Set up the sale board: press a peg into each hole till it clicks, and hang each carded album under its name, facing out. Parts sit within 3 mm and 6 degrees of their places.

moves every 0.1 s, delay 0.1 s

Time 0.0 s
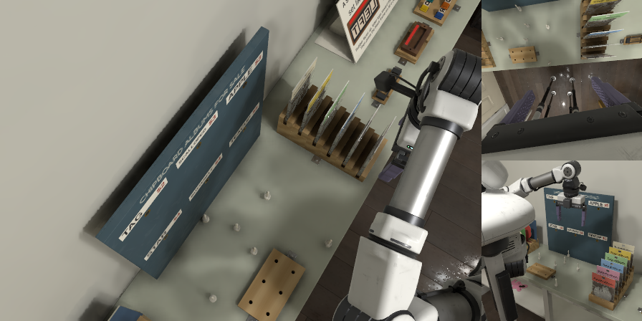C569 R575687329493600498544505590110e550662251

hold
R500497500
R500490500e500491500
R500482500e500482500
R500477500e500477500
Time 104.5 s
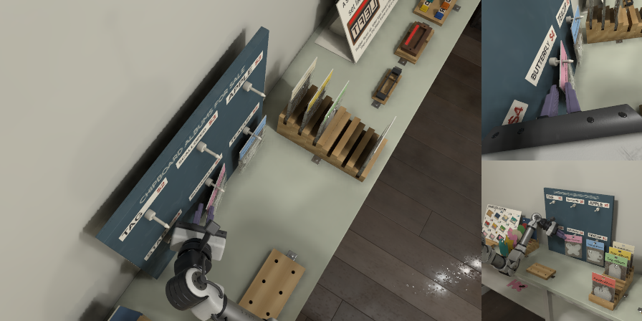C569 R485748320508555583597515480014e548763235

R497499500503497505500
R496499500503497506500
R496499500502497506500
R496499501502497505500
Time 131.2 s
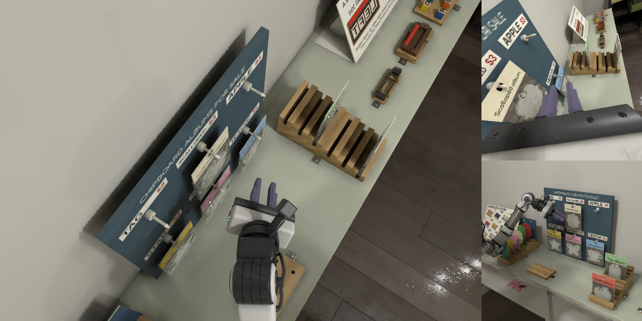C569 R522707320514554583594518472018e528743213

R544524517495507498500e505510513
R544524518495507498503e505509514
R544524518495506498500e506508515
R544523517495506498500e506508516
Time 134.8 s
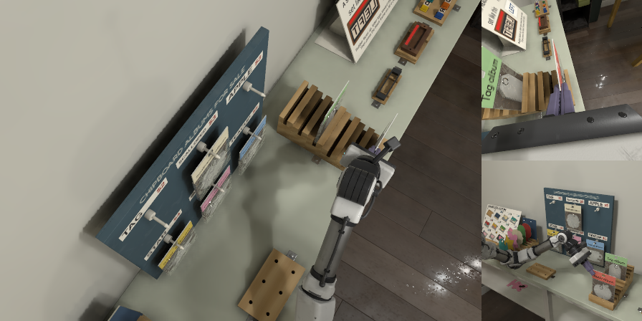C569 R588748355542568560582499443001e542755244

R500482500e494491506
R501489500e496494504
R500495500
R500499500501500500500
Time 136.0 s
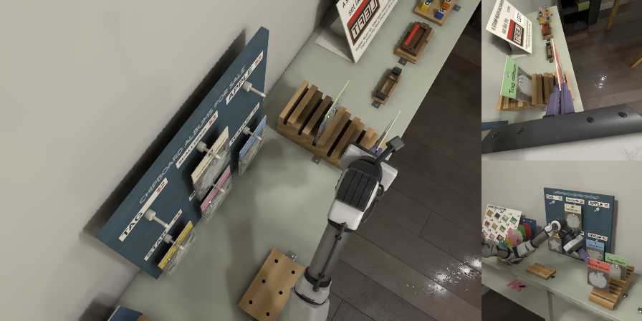C569 R583733347542568561583500444001e537750244

R469468482500498500500e490489496
R462472491500497500500
R458475498499497500500
R456476502500497500500
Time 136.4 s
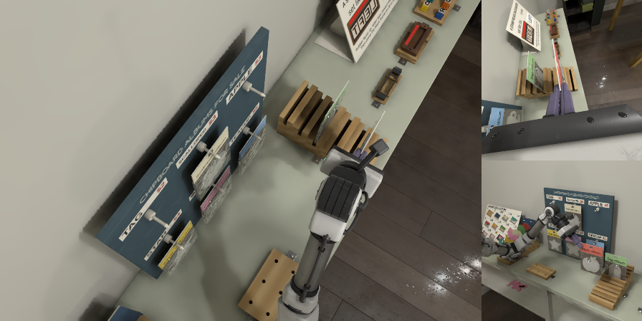C569 R566718341539568562585500447001e531743242

R455477503500496500500
R455478503500495500500
R455477503500495500500
R455477503500496500500e487476498
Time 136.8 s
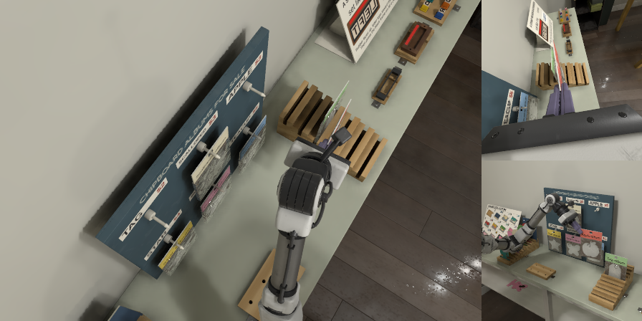C569 R548710342536568564588500452001e527736242

R455478503500496500500e488475498
R455478503501495500500e490476500
R458480504501496500500e491476502
R461483506500497500500
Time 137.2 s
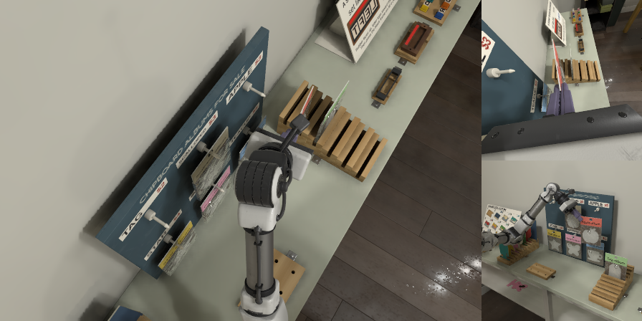C569 R527699344532568566591499458001e521723242

R467489509500497500500
R476495511
R486499509
R494500504
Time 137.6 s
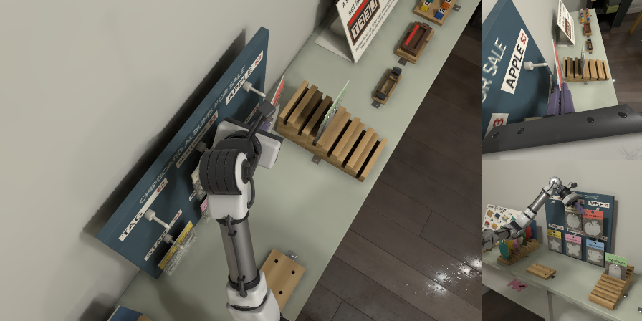C569 R516696348530568567591499460001e520717245

hold
hold
hold
R496499504500497501500
R491498507500495501500
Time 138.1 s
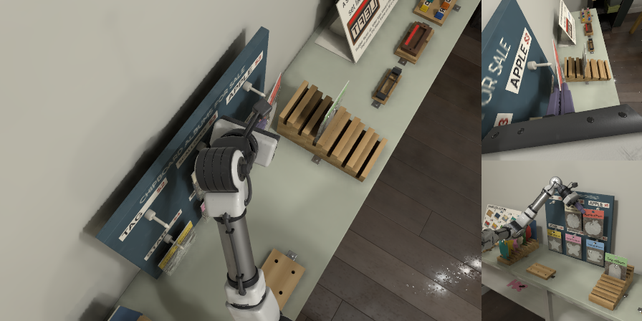C569 R515696348530568567592499460001e520717245

R490498508500493500500
R491500507500492500500
R494502506500493500500
R496502504500495500500
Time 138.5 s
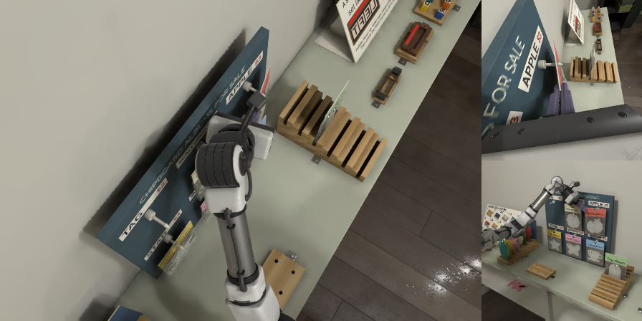C569 R511696351522568570596500470001e520716246

R498502502500497500500
R499501501
hold
hold
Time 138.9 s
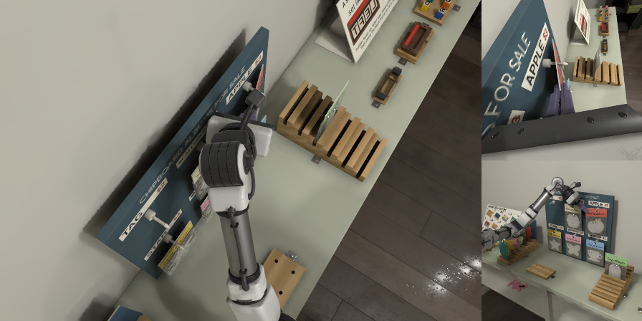C569 R510696352519568570597500474001e520716246

R500500500500500500515
R500500500500500500512
hold
hold
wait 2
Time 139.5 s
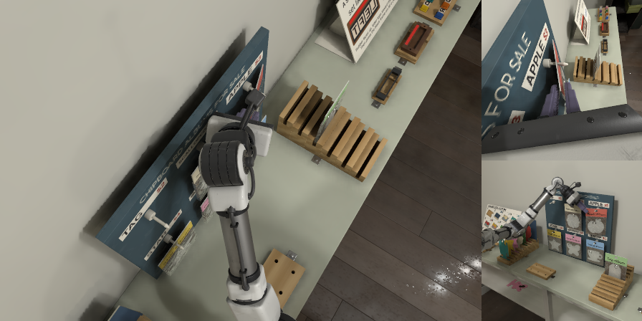C569 R510696352519568570597500474013e520716246

hold
R498499500501500502500
R497499500502500505500
R496499500503500506500
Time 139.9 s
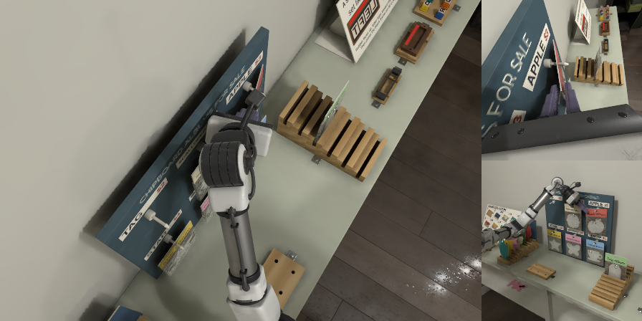C569 R510696352518568571597502474013e520716246

R496499501503500506500
R495499501503499506500
R495499501503499506500
R496499500503500506500
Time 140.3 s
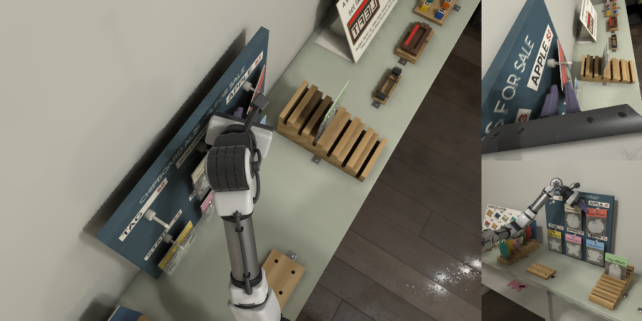C569 R508696353510566575596514475013e520718244

R496499500503500507500
R496499501503500507500e499502494
R496499501503500506500e498500493
R495499501503500506500e499501495
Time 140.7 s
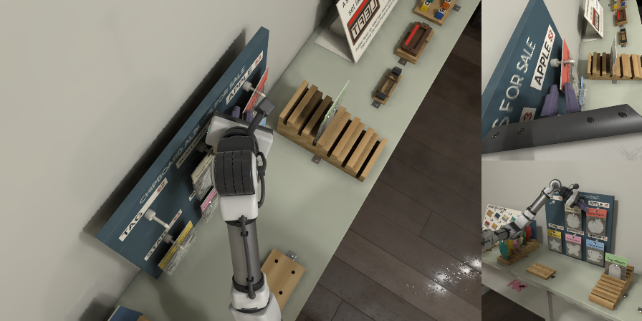C569 R506695353505563577594523476013e520719242

R496499500502500505500e500502498
R498499500501500503500
hold
hold
